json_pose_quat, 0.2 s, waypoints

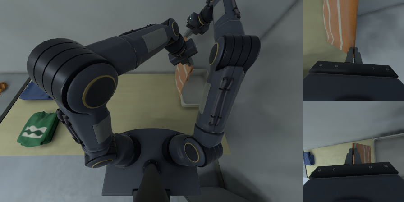R 693 -216 450, 44 33 -84, -2 -93 -37, 4. L 450 -198 450, 19 -66 -73, -2 -75 67, 4. Base. Head 0 62. Camera 43 -1 812, 47 0 -88, 0 -100 0
{"right": {"position": [0.693, -0.216, 0.450], "rotation": [0.183, -0.956, 0.054, -0.221], "gripper": 0.004}, "left": {"position": [0.450, -0.198, 0.450], "rotation": [0.356, 0.930, 0.026, 0.091], "gripper": 0.004}, "base": [0.000, 0.000, 0.000], "head": [-0.001, 1.080]}

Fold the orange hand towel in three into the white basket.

{"right": {"position": [0.689, -0.212, 0.454], "rotation": [0.182, -0.956, 0.053, -0.224]}, "left": {"position": [0.446, -0.194, 0.453], "rotation": [0.358, 0.929, 0.027, 0.093]}, "base": [0.000, -0.019, 0.000]}
